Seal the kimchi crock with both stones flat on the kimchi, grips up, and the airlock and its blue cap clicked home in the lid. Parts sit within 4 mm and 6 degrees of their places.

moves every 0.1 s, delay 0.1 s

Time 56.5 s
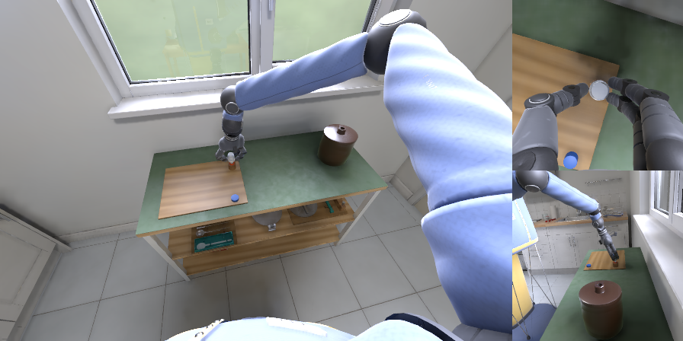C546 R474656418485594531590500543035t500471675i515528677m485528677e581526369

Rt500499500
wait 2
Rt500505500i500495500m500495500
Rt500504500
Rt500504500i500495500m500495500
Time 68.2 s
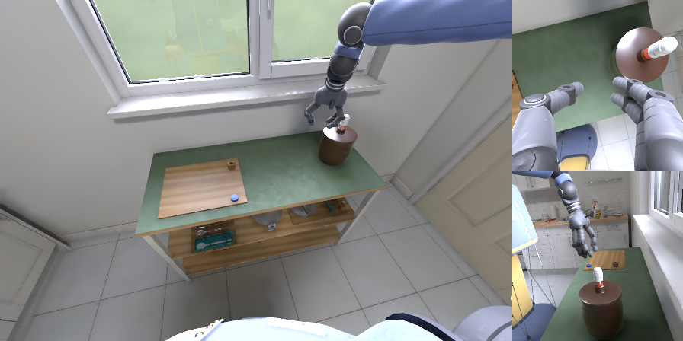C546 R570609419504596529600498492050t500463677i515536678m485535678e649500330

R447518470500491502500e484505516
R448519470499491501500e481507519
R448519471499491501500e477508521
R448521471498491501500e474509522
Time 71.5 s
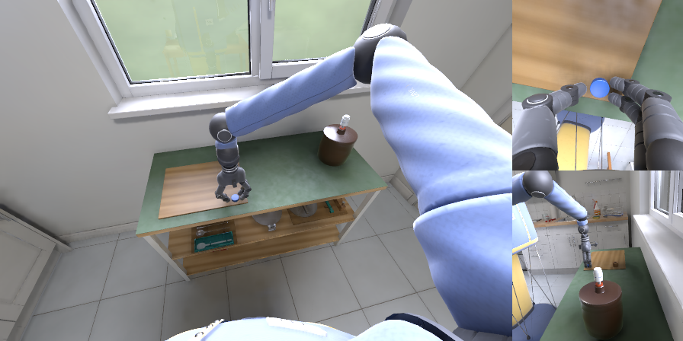C546 R480670369500600500593500537039t500469676i515530677m485531677e575532371

Ri500505502
R500503499t500500501i500499501m500499501
R500503499t500504501i500496501m500496501
hold
Rt500505500i500495500m500495500
Rt500507500i500494500m500494500
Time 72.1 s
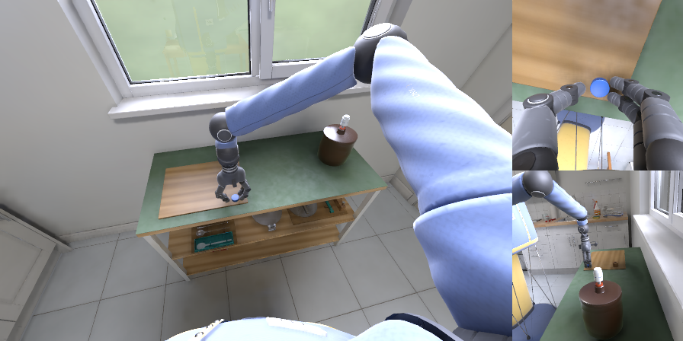C546 R480669369500600500593500537039t500468677i515530679m485529679e575532371

Rt500507499i500494499m500494499
Ri500494500m500494500
Rt500507499i500495500m500495500
Ri500495500m500495500
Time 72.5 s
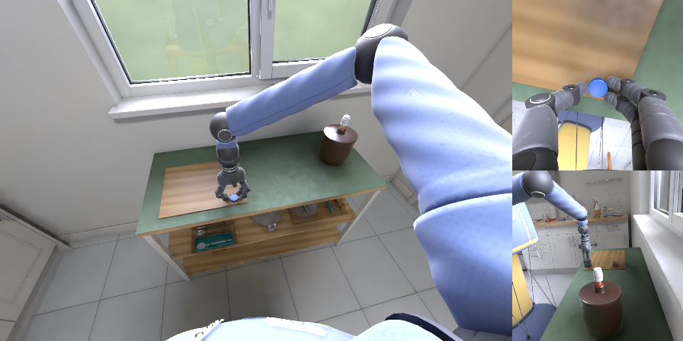C546 R480669369499600500593501537029t500472677i515524678m485523678e576532371

Rt500501500i500499500m500499500
Rt500505498i500496499m500496499
Rt500510496i500493497m500493497
R500502499t500514496i500490497m500491497
R500494499m500491497
R503483500500501500500e505486497
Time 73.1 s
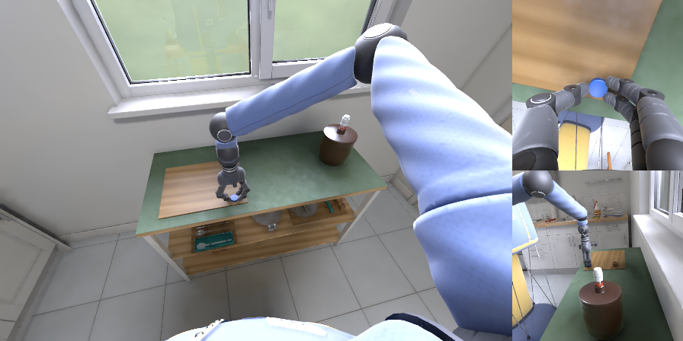C546 R480669369500600500593500537025t500474676i515522678m485521677e575532371

R512469506501502500500t500511496e517476494
R523460512502503501500
R533459517504504502500
R540461520505505502500
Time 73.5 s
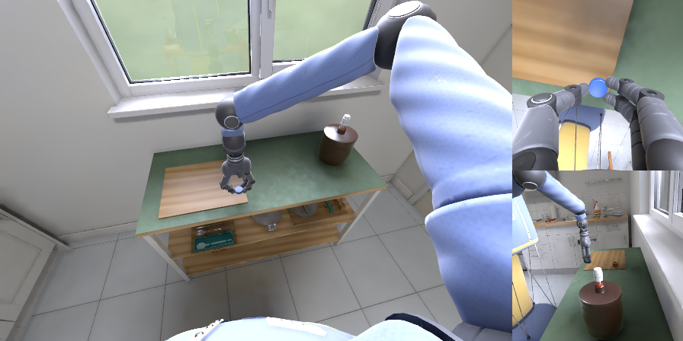C546 R488656373499600502594501534025t500474676i515522678m485521677e583523368

R544464523506505502500
R544466524507506502500
R545468524508507502500e553481477
R545469523508507502500e551482475
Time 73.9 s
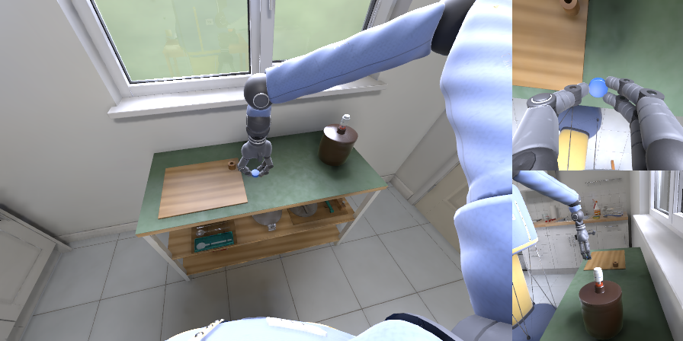C546 R506641383495599512597501526025t500474676i515522678m485521677e605513360

R546470524508507502500
R547471525507508501500
R548473526506508500500
R548473526505508500500e538492474
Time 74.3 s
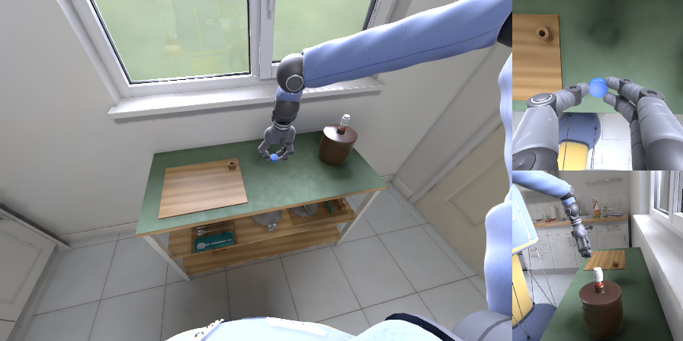C546 R526629394494597523599502516025t500474676i515522678m485521677e625507349

R548474526502509500500e532493476
R547474527500509499500e529494478
R547476527498508499500e522496482
R548476528496508499500
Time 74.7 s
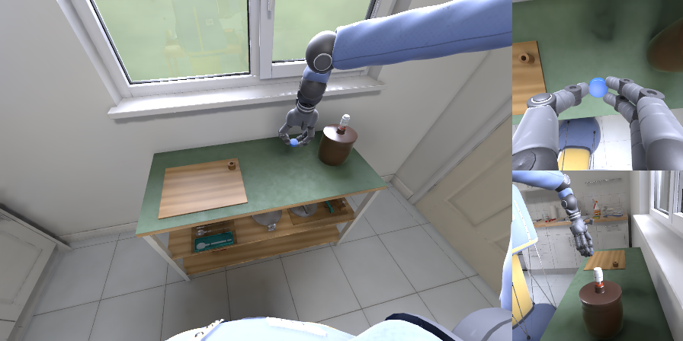C546 R547619406497597525600502503025t500474676i515522678m485521677e640504339

R549476528494508499500
R549477528493508499500
R550479528492508499500e502496496
R550480528492507499500e497495500
